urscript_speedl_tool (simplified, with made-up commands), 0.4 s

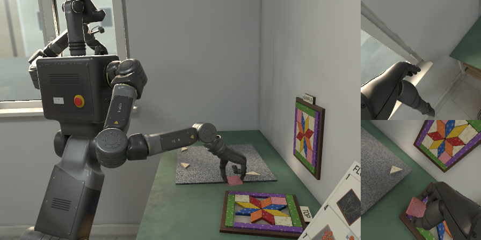R 177 456 976, 5 100 6, 99 -6 12, 31, tips 15 13 124, 15 73 126, 7 44 71, -10 41 63, -21 39 57. L -430 48 1609, 0 100 0, -39 0 -92, 96, tips 15 12 123, 21 -106 124, 4 -106 125, -13 -107 122, -28 -104 102. Base. Camera 527, -1 23 97, 100 4 0

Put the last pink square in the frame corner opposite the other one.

right: speedl(in_tool([-0.260, -0.038, 0.007, -0.06, -0.02, 0.51]), a=5)
right: rq_move(212)
right: set_thumb([0.000, 0.000, 0.000])
right: set_index([0.000, 0.000, 0.000])
right: set_middle([0.000, 0.000, 0.000])
right: set_ring([0.000, 0.000, 0.000])
right: set_little([0.000, 0.000, 0.000])
left: speedl(in_tool([0.000, 0.000, 0.000, 0.00, 0.00, 0.00]), a=5)
left: rq_move(0)
left: set_thumb([0.000, 0.000, 0.000])
left: set_index([0.000, 0.000, 0.000])
left: set_middle([0.000, 0.000, 0.000])
left: set_ring([0.000, 0.000, 0.000])
left: set_little([0.000, 0.000, 0.000])
set_base([0.000, 0.000, 0.000])
